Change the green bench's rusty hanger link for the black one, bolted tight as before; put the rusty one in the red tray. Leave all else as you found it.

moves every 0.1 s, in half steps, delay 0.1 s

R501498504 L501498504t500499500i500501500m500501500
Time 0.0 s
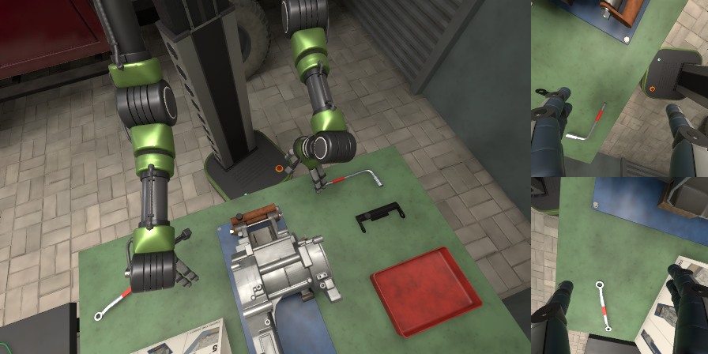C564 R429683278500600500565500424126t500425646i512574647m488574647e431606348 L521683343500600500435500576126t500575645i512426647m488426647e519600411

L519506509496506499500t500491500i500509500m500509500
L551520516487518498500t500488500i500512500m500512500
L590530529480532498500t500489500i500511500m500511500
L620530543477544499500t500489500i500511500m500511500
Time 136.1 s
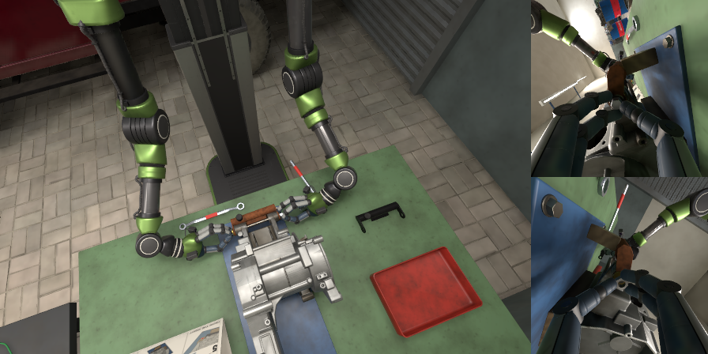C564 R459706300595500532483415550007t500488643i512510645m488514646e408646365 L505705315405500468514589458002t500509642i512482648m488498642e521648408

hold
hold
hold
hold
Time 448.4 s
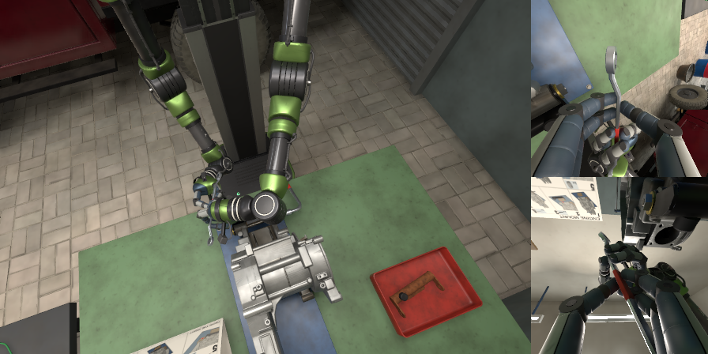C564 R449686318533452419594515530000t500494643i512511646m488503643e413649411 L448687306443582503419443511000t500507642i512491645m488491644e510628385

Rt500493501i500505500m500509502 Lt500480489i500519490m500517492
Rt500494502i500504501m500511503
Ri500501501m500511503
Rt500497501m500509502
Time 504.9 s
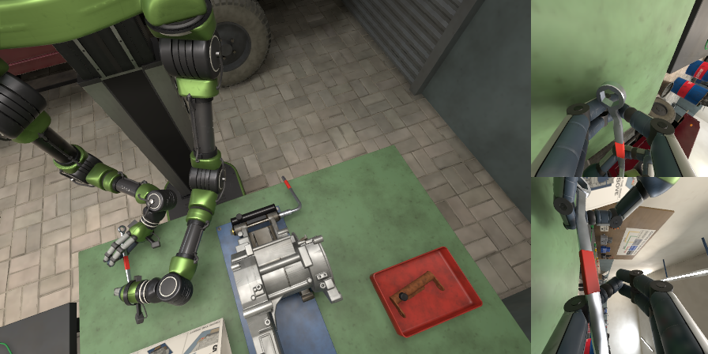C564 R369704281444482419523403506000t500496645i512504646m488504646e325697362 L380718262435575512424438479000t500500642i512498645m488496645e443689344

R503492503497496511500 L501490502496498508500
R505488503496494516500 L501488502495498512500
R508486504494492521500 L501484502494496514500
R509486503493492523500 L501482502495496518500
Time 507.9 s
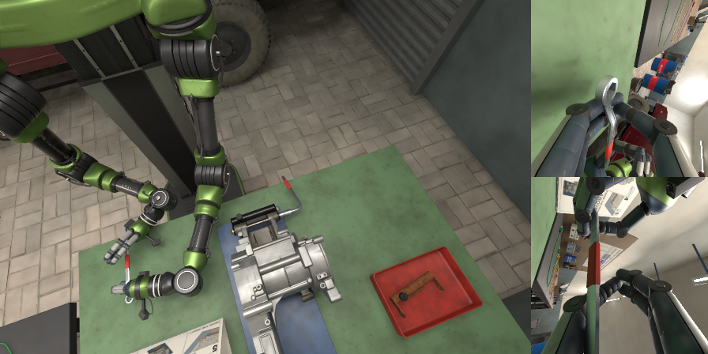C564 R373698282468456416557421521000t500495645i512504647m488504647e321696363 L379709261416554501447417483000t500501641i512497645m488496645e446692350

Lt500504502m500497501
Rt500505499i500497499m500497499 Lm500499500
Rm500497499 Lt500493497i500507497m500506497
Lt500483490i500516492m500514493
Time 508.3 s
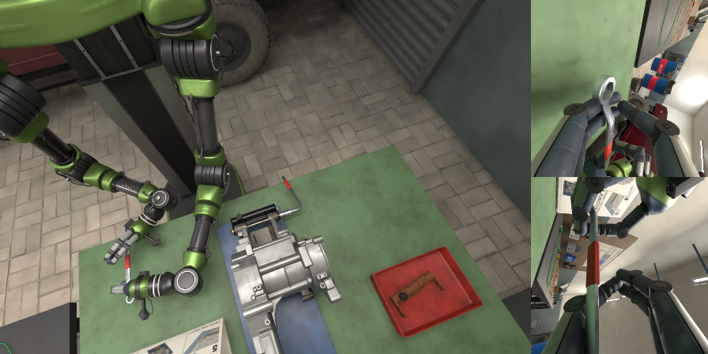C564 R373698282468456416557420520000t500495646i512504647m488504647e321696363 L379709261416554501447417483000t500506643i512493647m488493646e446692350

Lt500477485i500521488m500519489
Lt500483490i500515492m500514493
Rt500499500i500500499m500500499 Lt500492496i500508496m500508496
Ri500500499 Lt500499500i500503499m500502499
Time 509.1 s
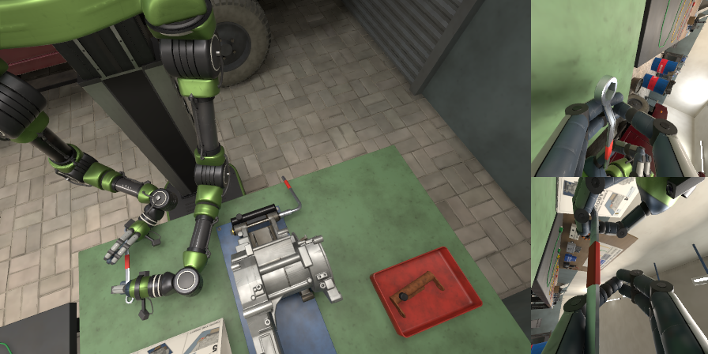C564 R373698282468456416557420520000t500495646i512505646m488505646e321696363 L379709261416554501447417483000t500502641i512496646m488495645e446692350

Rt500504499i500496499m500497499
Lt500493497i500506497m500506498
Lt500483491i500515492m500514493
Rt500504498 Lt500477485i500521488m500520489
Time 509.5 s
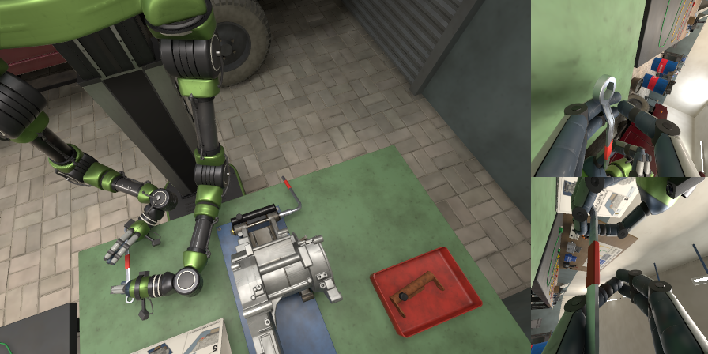C564 R373698282468456416557420520000t500496646i512504647m488504647e321696363 L379709261416554501447417483000t500505642i512494647m488494646e446692350

Rm500497498 Lt500483490i500516491m500514492
Rt500499500i500500499m500500499 Lt500492496i500509496m500508496
Lt500499500i500504499m500502499
Lt500504502i500499501m500497501
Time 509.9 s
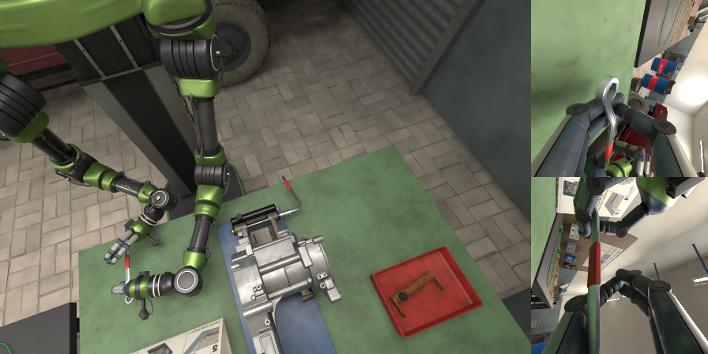C564 R373698282468456416557420520000t500496646i512504647m488504647e321696363 L379709261416554501447417483000t500499640i512498644m488498644e446692350

Rt500502499i500499500m500498500 Lt500507503i500497501m500496502
hold
R499500503501500496500i500498499 Lm500497501
R497500503502502487500t500505499i500496499m500496499
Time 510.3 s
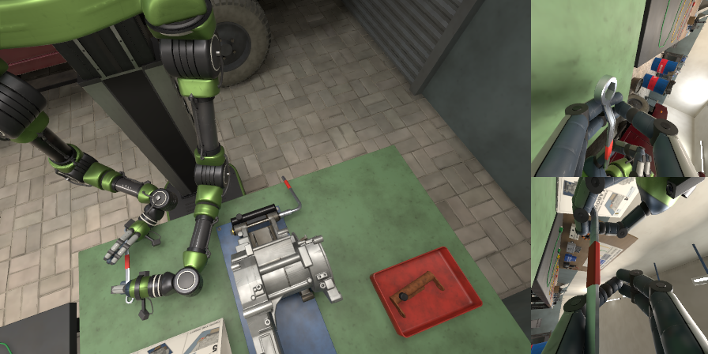C564 R373698282468456416557420520000t500495645i512504647m488504647e321696363 L379709261416554501447417483000t500503642i512495646m488494646e446692350

R492502502503504476500 Lt500494498i500506498m500505498
R489502504506508467500i500496499 Lt500483491i500514493m500514493
R486506502508510460500t500504498 Lt500476485i500521488m500520489
R484508503509512455500 Lt500483489i500516491m500515492
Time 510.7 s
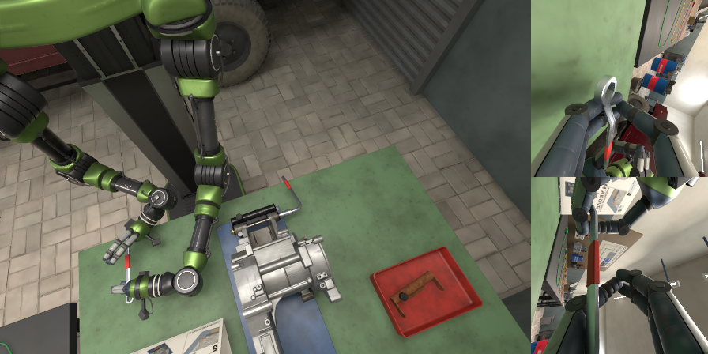C564 R372698282462461416548414518000t500496646i512504647m488504647e321696363 L379709261416554501447417483000t500502642i512496646m488495645e446692350

R485508505509512455500t500499499i500500499m500500499 Lt500492495i500510495m500509496
R485508505511512455500t500499500 Lt500498499i500504498m500503499
R487510504511510455500 Lt500504502i500499501m500498501
R489512504513510454500t500506499i500495499m500496499 Lt500507503i500497502m500496502
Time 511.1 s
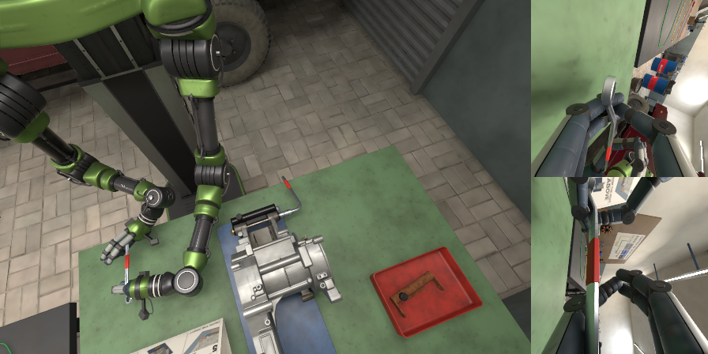C564 R369700282449477417526404511000t500495646i512504647m488504647e322697363 L379709261416554501447417483000t500500640i512498645m488497644e446692350

R489512505513512454500t500506498i500495499 Li500497502m500496502
R489512505513512454500 Li500498501
R491512505514512456500
R491514505516510455500 Lt500494498i500506497m500505498
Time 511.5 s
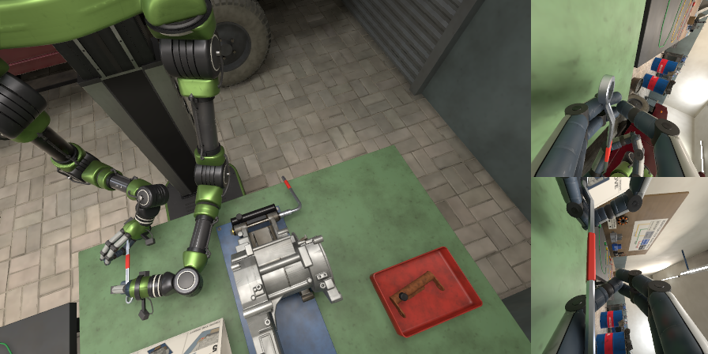C564 R366703283440498420500400503000t500496646i512503647m488504647e323697364 L379709261416554501447417483000t500506643i512494647m488493646e446692350

R494514506516510457500 Lt500483491i500515492m500514493
R495514506515510460500 Lt500476485i500521488m500520489
R497512505513508467500 Lt500483489i500516491m500515492
R499508504511506474500 Lt500492495i500510495m500508495
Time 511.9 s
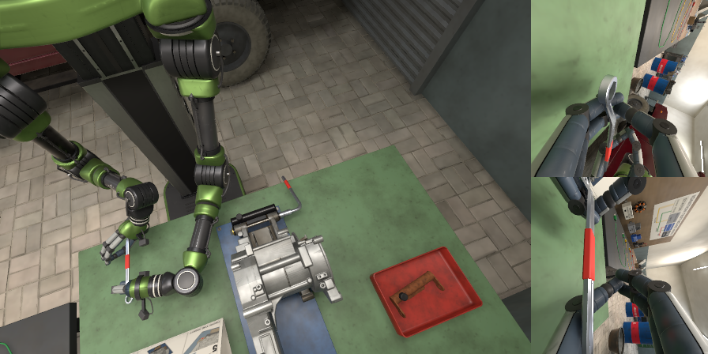C564 R365706283437520425476403495000t500496646i512503647m488504647e323696366 L379709261416554501447417483000t500499640i512498645m488497644e446692350

R499504504507504483500t500504498i500496498 Lt500498499i500504498m500503498
R499500504503502491500 Lt500504502i500499501m500498501
Ri500497498 Lt500507503i500497502m500496502
R501498502t500504498 Lm500496502
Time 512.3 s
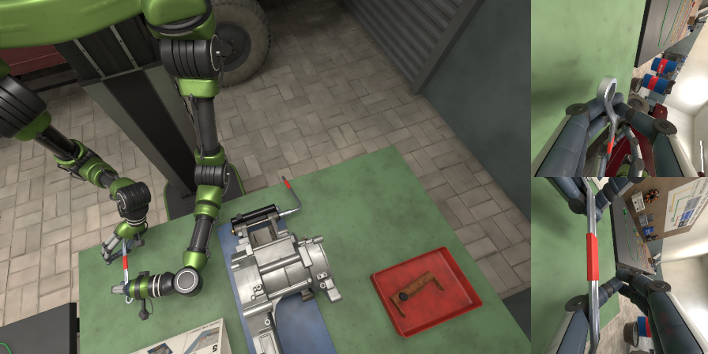C564 R365708284438531428464407491000t500496646i512503647m488504647e323696368 L379709261416554501447417483000t500500640i512497645m488496645e446692350

Li500498501
Li500499500
Lt500494498i500505497m500505498
Ri500497499 Lt500483491i500514492m500514493
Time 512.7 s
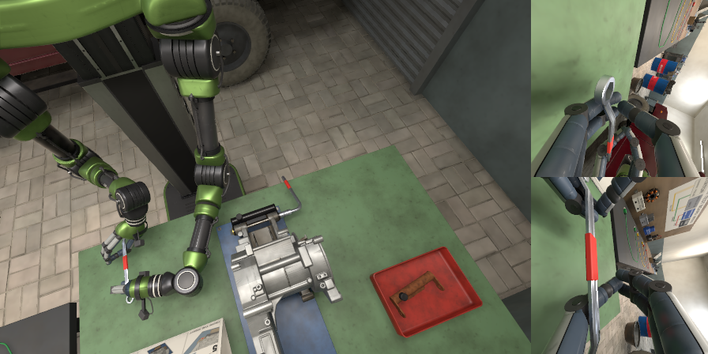C564 R365708284438531428464407491000t500496646i512504647m488504647e323696368 L379709261416554501447417483000t500506643i512494647m488492646e446692350

Lt500476485i500521488m500520489
Rt500503498 Lt500483490i500516492m500515492
Lt500492496i500510496m500508496
Lt500498499i500504499m500503499
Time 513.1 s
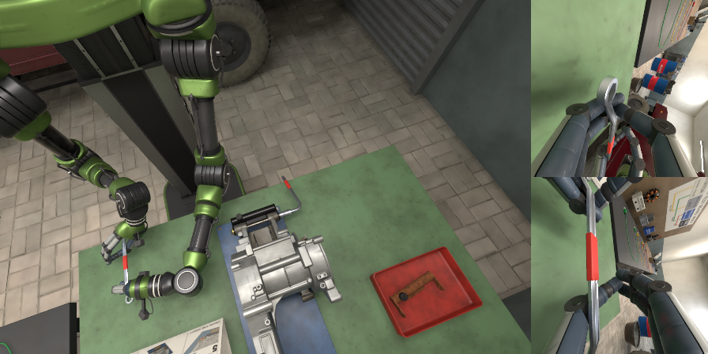C564 R365708284438531428464407491000t500496645i512504647m488503647e323696368 L379709261416554501447417483000t500498639i512498644m488497644e446692350

Lt500504502i500499501m500498501
Lt500507503i500497502m500496502
Li500497501
Lt500505502m500497501
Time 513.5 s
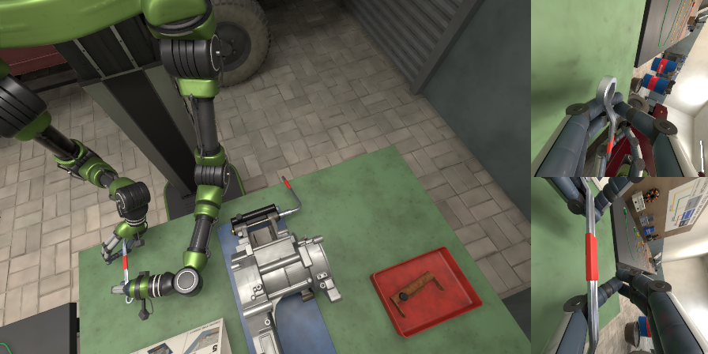C564 R365708284438531428464407491000t500495645i512503647m488503647e323696368 L379709261416554501447417483000t500502641i512496646m488495646e446692350

hold
Lt500497499i500504498m500503499
Lt500486493i500513494m500512494
R500500500 Lt500477486i500521489m500520490
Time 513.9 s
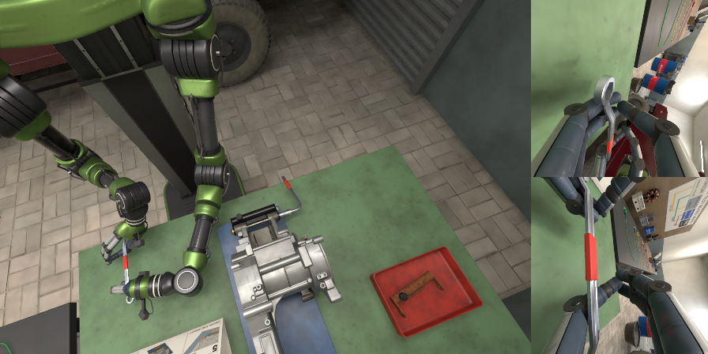C564 R365708284438531428464407491000t500495645i512503647m488503647e323696368 L379709261416554501447417483000t500504642i512495646m488494646e446692350

R499500498m500498499 L499498498t500482489i500517491m500515492
R498500492 L498498492t500490495i500510495m500509496
R498502486 L496498487t500498499i500504498m500503499
R496504480 L497500482t500503502i500499501m500498501
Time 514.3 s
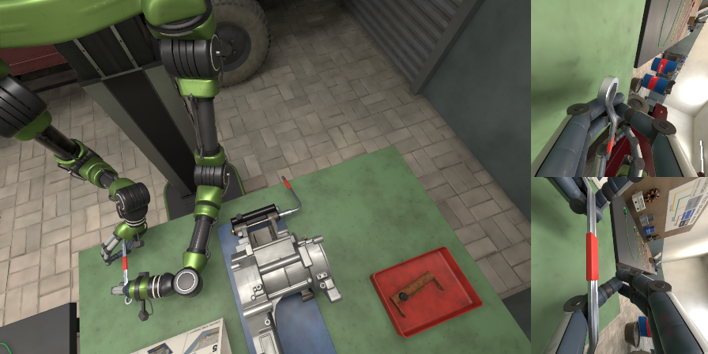C564 R364708283438531428464407491000t500495645i512503647m488503647e323696368 L379709261416554501447417483000t500499640i512498645m488497645e446691349

R496508474 L495500478t500506503i500497502m500496502
R495510470 L494500473t500506502i500497501m500496501
R494512466 L492498469
R493514464 L492500467
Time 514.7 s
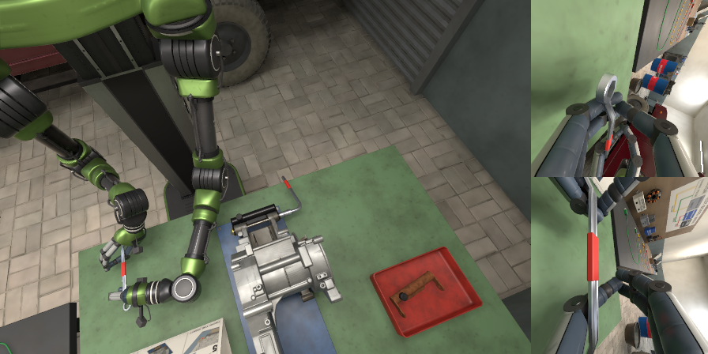C564 R364709278438531428464407491000t500495645i512503647m488503647e326697369 L378709256416554501447417483000t500504642i512495647m488493646e445690345

R493514464 L492500467t500494498i500505498m500505498
R493516464 L492500467t500483491i500514493m500514493
R493516464 L492498467t500476485i500521488m500521489
R494518473 L494498475t500483489i500516491m500516492
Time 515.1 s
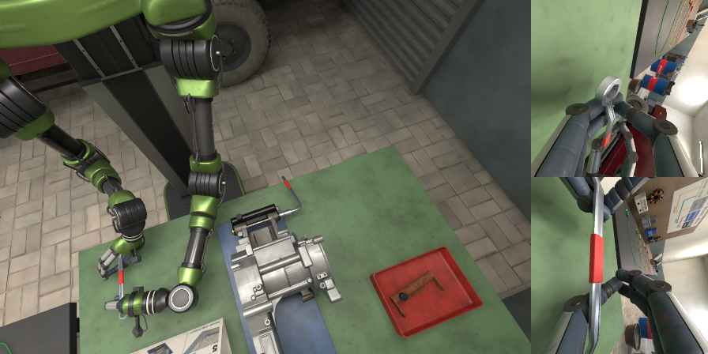C564 R362712272438531428464407491000t500495645i512503647m488503647e329697369 L376710251416554502447417483000t500500641i512497645m488496645e444686339

R497516484 Lt500492495i500509495m500509495
R501514496 Lt500499499i500504498m500503498
R501512502 Lt500504502i500499501m500498501
R501510504 Lt500507503i500496502m500496502
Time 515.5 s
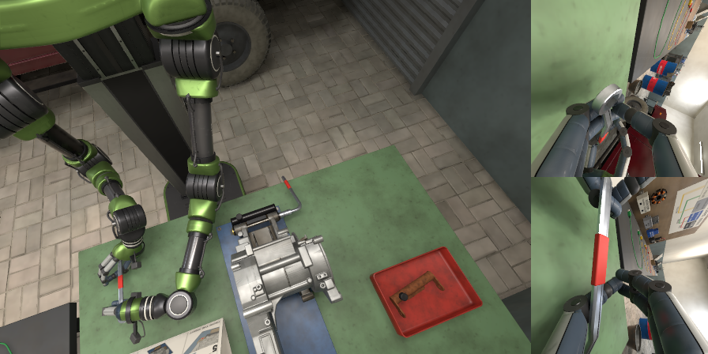C564 R362715269438531428464407491000t500495645i512503647m488503647e331698368 L376710248416554501447417483000t500500640i512498645m488496644e444683335

hold
R501504502
Rt500498500i500502500m500501500
Lt500495498i500505498m500505498
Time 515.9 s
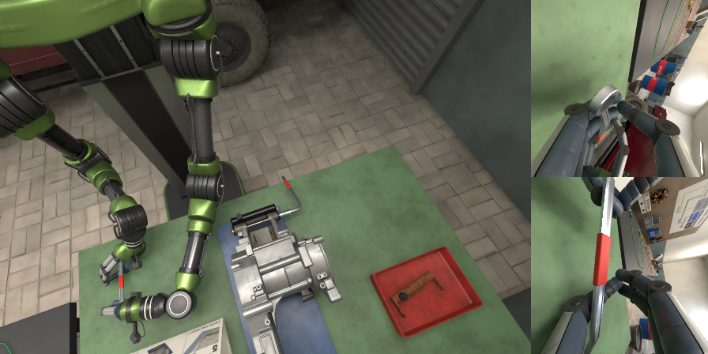C564 R362716269438531428464407491000t500495645i512503647m488503647e331698369 L376710248416554501447417483000t500505642i512494647m488493646e444683335

Rt500499500i500501500 Lt500484492i500514493m500514493
Rt500502499i500499499m500499499 Lt500477486i500521488m500520489
Rt500503499i500498499m500498499 Lt500483490i500516491m500515492
Lt500491495i500509495m500509495
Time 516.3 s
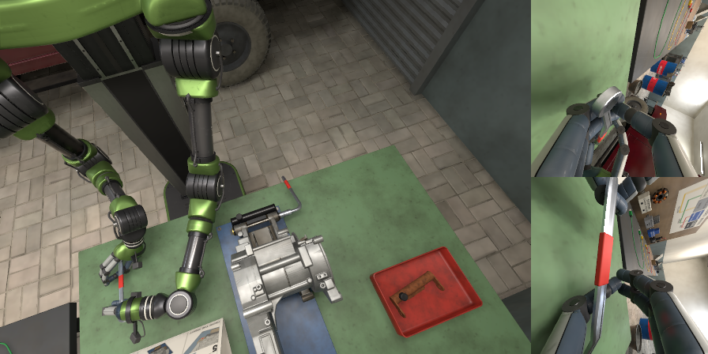C564 R362717269438531428464407491000t500494645i512504646m488504647e331698369 L376710248416554501447417483000t500499640i512499644m488497644e444683335

Lt500498499i500504498m500503498
Lt500504502i500499501m500499501
Lt500507503i500497502m500496502
hold
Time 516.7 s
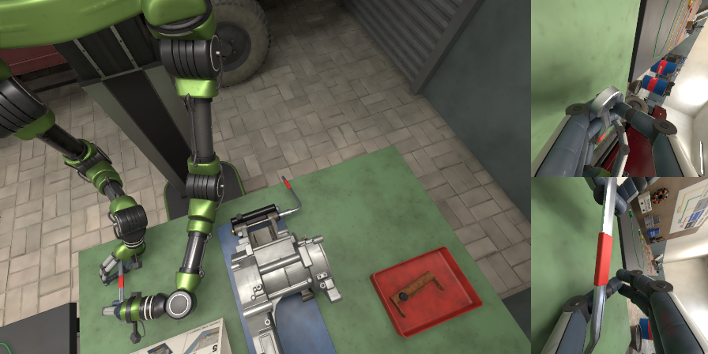C564 R362717269438531428464407491000t500495645i512504646m488504646e331698369 L376710248416554501447417483000t500501641i512497646m488495645e444683335

Ri500498499 Li500498501
Rm500498499 Lm500499500
Lt500495498i500505498m500505498
Lt500484491i500514492m500514493
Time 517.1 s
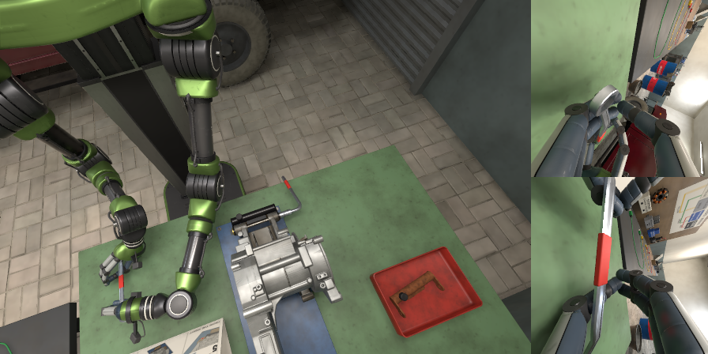C564 R362717269438531428464407491000t500495645i512504646m488504646e331698369 L376710248416554501447417483000t500506643i512494647m488493646e444683335

Lt500477485i500521488m500520489
Rt500503499 Lt500483490i500516491m500515492
Lt500492496i500509496m500509496
Lt500498500i500504499m500503499
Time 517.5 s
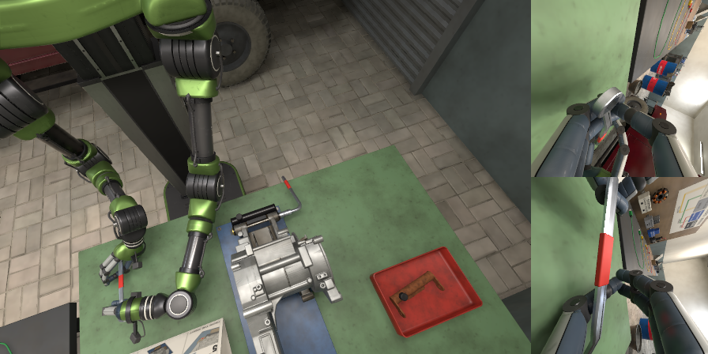C564 R362717269438531428464407491000t500495645i512504646m488504646e331698369 L376710248416554501447417483000t500499639i512499644m488497644e444683335

Rt500502499 Lt500504502i500499501m500498501
Lt500507503i500496502m500496502
Li500497501
hold
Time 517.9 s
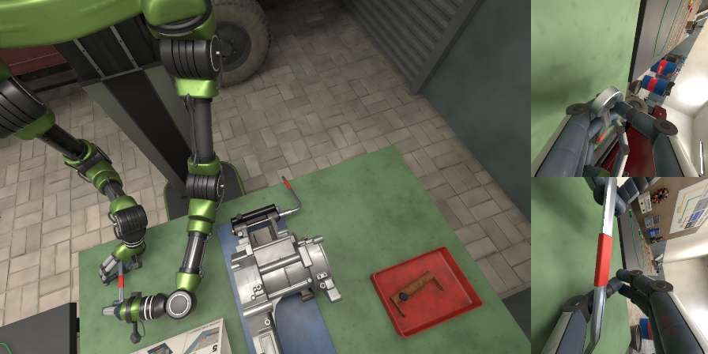C564 R362717269438531428464407491000t500495645i512504646m488504646e331698369 L376710248416554501447417483000t500502641i512496646m488494646e444683335

hold
Lt500494498i500506498m500505498
Lt500484491i500514493m500514493
Lt500477485i500521488m500520489
Lt500483489i500516491m500515492
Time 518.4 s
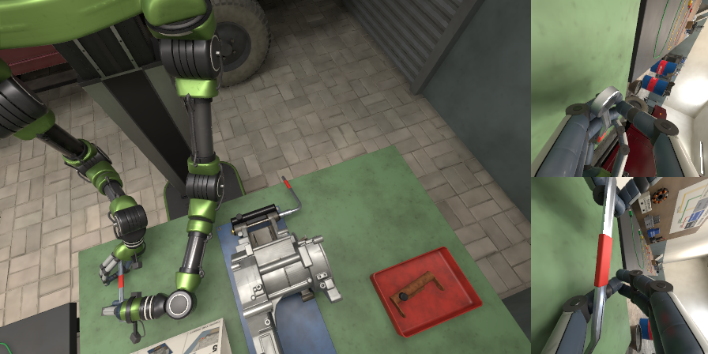C564 R362717269438531428464407491000t500495645i512504646m488504646e331698369 L376710248416554501447417483000t500502641i512496646m488495645e444683335

Lt500492496i500509496m500508496
Lt500498500i500503499m500503499
Lt500504502i500499501m500498501
Lt500507503i500496502m500496502
Li500497501
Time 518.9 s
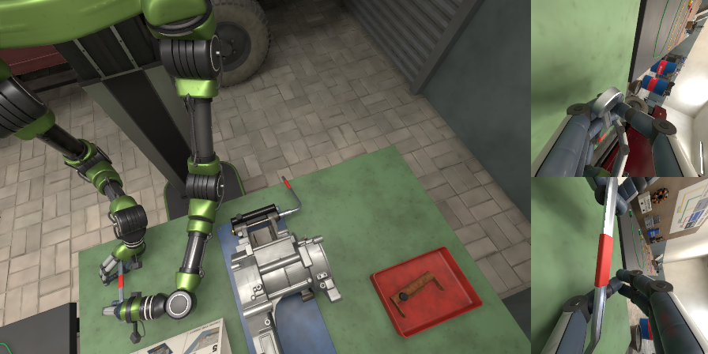C564 R362717269438531428464407491000t500495645i512504646m488504646e331698369 L376710248416554501447417483000t500500640i512497646m488496645e444683335

hold
hold
Lt500494497i500505497m500505497
Lt500483491i500514493m500514493
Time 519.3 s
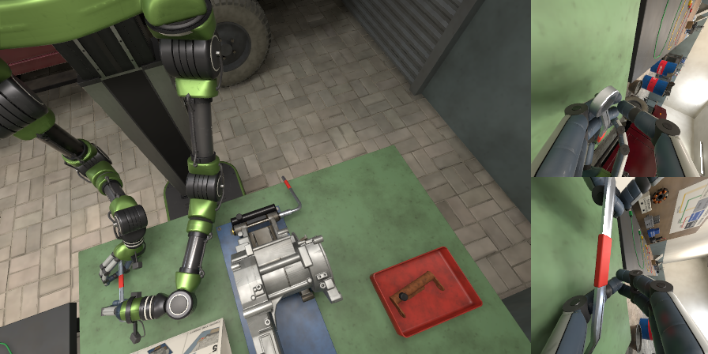C564 R362717269438531428464407491000t500495645i512504646m488504646e331698369 L376710248416554501447417483000t500506643i512494647m488493647e444683335

Lt500477485i500520488m500520489
R501498502t500501500i500499500m500499500 Lt500483489i500516491m500515492
R501496502t500500499m500500499 Lt500492495i500510495m500509495
Rt500491500i500508500m500509500 Lt500498500i500504499m500503499
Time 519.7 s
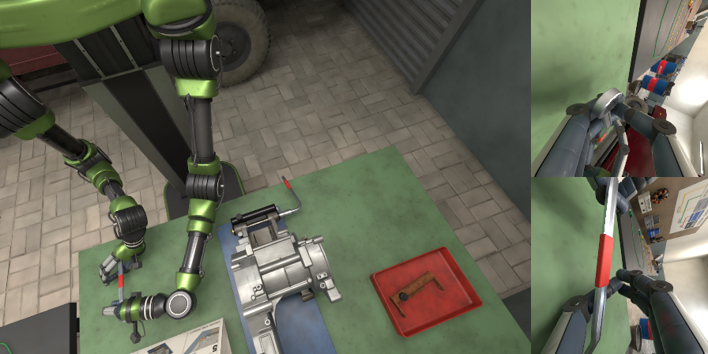C564 R362717269438531428464407491000t500495645i512504646m488504646e331698369 L376710248416554501447417483000t500498639i512499644m488498644e444683335

R501496502t500490500i500510500m500510500 Lt500504502i500499501m500499501
R501496502 Lt500507503i500496502m500496502
hold
Lm500497501
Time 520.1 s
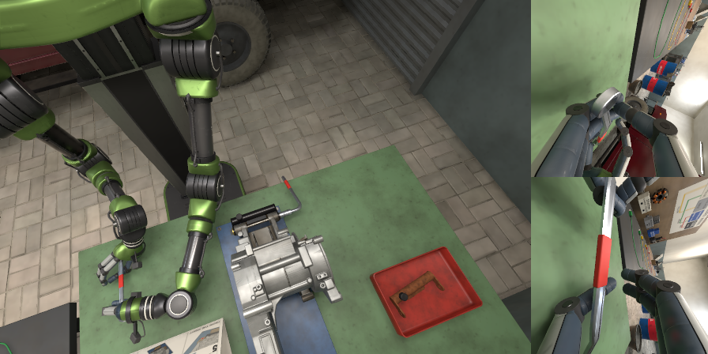C564 R362716269438531428464407491009t500486645i512512646m488512646e331698369 L376710248416554501447417483000t500501641i512497646m488495646e444683335

Rt500499500i500502500m500502500
Rt500497500i500503500m500503500 Lt500496499i500505498m500504498
Rm500503500 Lt500485492i500513493m500513493
R501498502 Lt500476486i500521489m500520489
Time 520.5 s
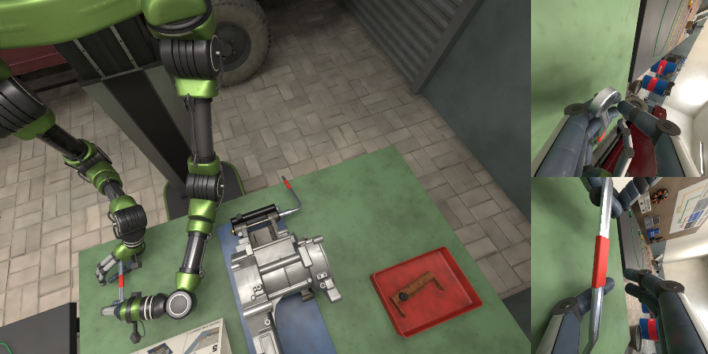C564 R362716269438531428464407491014t500484645i512515646m488515646e331698369 L376710248416554501447417483000t500505642i512494646m488493646e444683335

Ri500501500 Lt500482489i500517491m500516492
R501498502t500495500i500504500m500504500 Lt500491495i500510495m500509496
R501496502t500495501i500503500 Lt500498499i500504498m500504499
Rt500495501 Lt500504502i500499501m500499501
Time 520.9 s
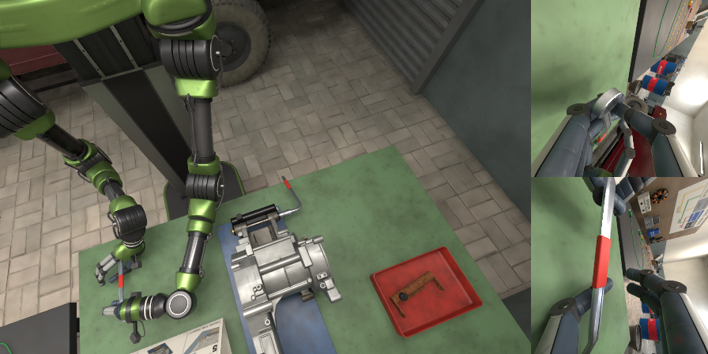C564 R362716269438531428464407491019t500482645i512517647m488517646e331698369 L376710248416554501447417483000t500499639i512498644m488497644e444683335

Rt500496501i500501500 Lt500507503i500496502m500496502
Rt500494500i500504500m500503500
Rt500494500
hold
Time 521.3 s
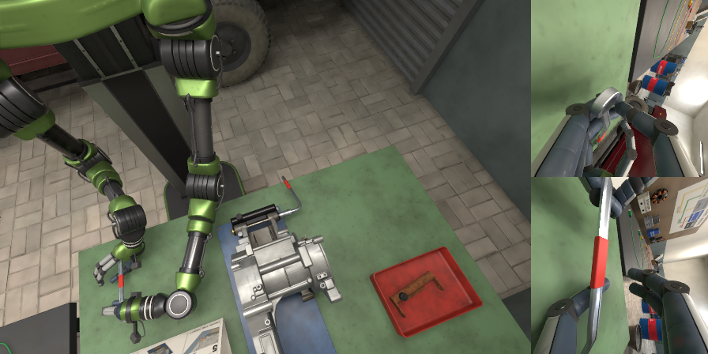C564 R362716269438531428463407491026t500477646i512520647m488521647e331698369 L376710248416554501447417483000t500503641i512495646m488494646e444683335

Ri500501500 Lt500496498i500505498m500504498
Rt500493499i500503500m500504500 Lt500485492i500514493m500513493
R501500504 Lt500476485i500521488m500520488
Rt500493499 Lt500482489i500516491m500516492
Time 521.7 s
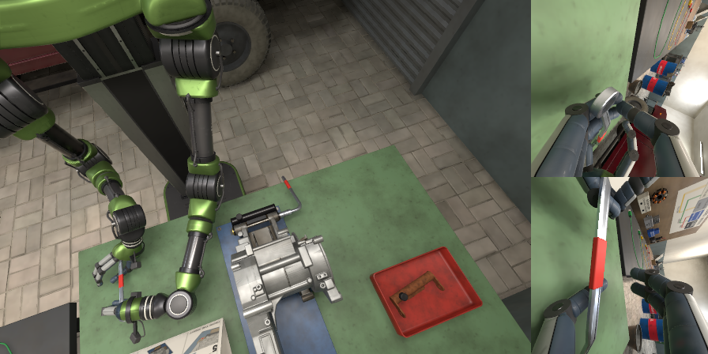C564 R362715269438532428463407491032t500474646i512523647m488523647e331698369 L376710248416554501447417483000t500503641i512496646m488495645e444683335

Rt500494500i500502500 Lt500491495i500510495m500509496
R503502503t500492500i500504500m500503500 Lt500498499i500504498m500504499
Ri500502500m500502500 Lt500503502i500499501m500499501
R503500503t500489500i500505500m500505500 Lt500507504i500496502m500496502
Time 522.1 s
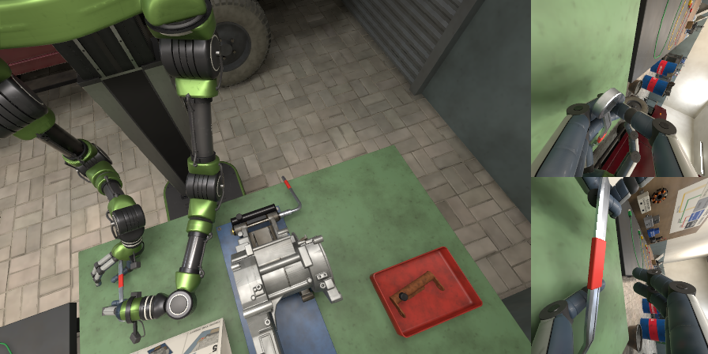C564 R362715269438532428463408491039t500471645i512527647m488527647e331698369 L376710248416554501447417483000t500499640i512498645m488497645e444683335

Rt500489500 Lt500506503
R504500507
R510502512m500502500
R517504522 Lt500496498i500504498m500504498
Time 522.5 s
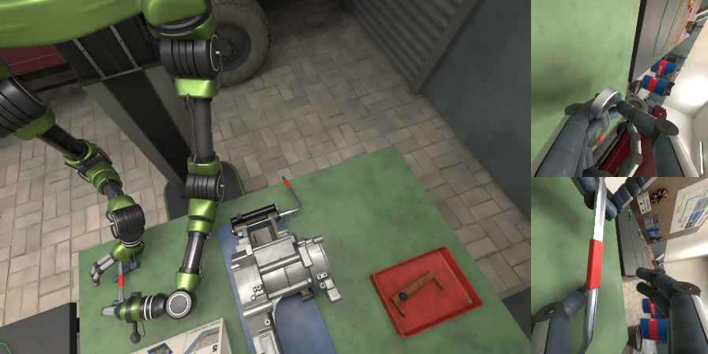C564 R362714269439532428463408491050t500464645i512531647m488531647e331698368 L376710248416554501447417483000t500505643i512494647m488493646e444683335

R524504530t500497500 Lt500485491i500513493m500513493
R531504539t500498500 Lt500476485i500521488m500520489
R534504544t500499500 Lt500482489i500517491m500516492
R538504547t500500499 Lt500491495i500510495m500509495
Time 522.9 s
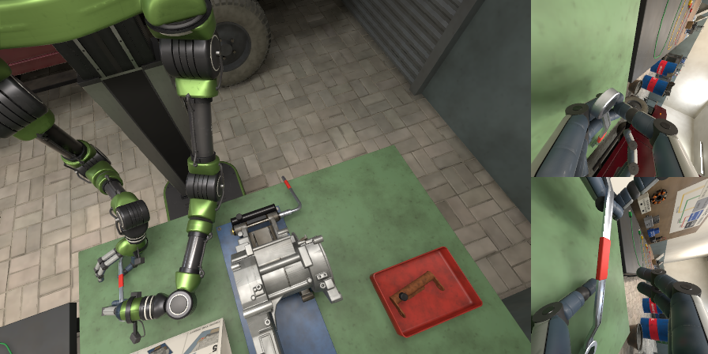C564 R365714272439532428462408491052t500463646i512532647m488532647e330698367 L376710248416554501447417483000t500499639i512498644m488497644e444683335

R538504547 Lt500498499i500504498m500504498
R534502542t500500499 Lt500504502i500499501m500499501
R528502535t500499500 Lt500507503i500496502m500496502
R522502518t500499501 L501500502
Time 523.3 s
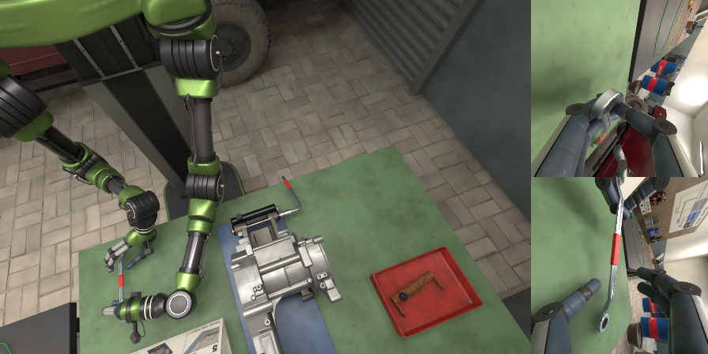C564 R371714279439532428463408491049t500466645i512532647m488532647e328698365 L376710248416554501447417483000t500500640i512497645m488496645e444683335

R520500498t500499501 L501502502m500497501
R522498476 L501508502
R524496461 L501514502t500496498i500505498m500504498
R523494451t500501500 L502520499t500485492i500514493m500513493
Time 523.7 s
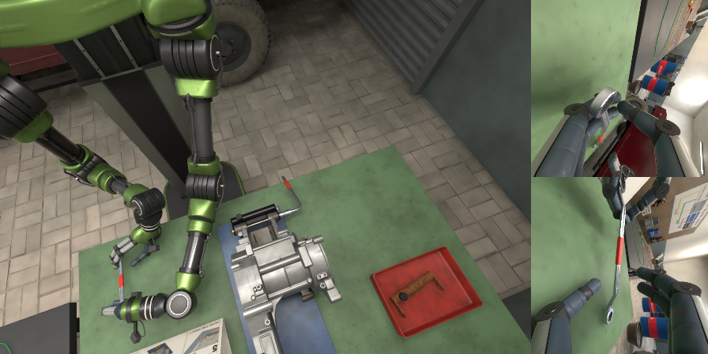C564 R375714280439532428463408491049t500465646i512532647m488532647e330698363 L376710248416554501447417483000t500506642i512494647m488493646e444683335

R520494448 L502524499t500476485i500521488m500520489
R515496447 L502526499t500482489i500516491m500515492
R511498453 L502528499t500491495i500510495m500509496
R503500461 L502526499t500498499i500504498m500503499
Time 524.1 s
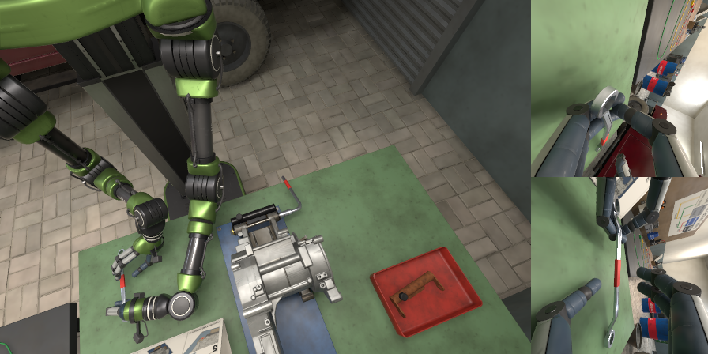C564 R378714272438531428464407491049t500466646i512532647m488532647e338700359 L376714248416554501447417483000t500498639i512499644m488498644e444683334

R496498474 L502524499t500503502i500499501m500498501
R494498487 L501520502t500507504i500496502m500495502
R494498495 L501514502t500506503
L501508502
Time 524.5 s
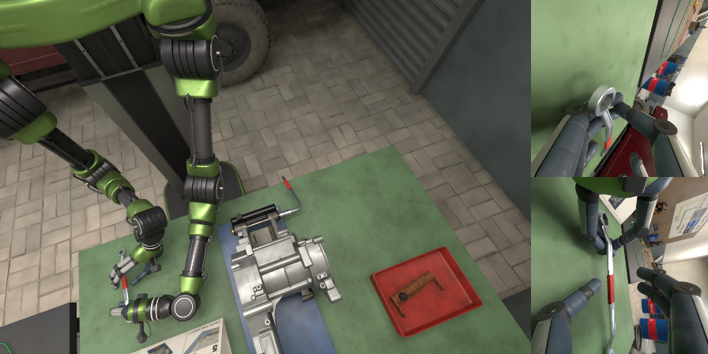C564 R378714266438531428464407491049t500466646i512532647m488532647e341700357 L376719247416554501447417483000t500501641i512496646m488495645e443681332

hold
Lt500496498i500505498m500504498
Lt500485492i500514493m500513494
Lt500476485i500521488m500520489
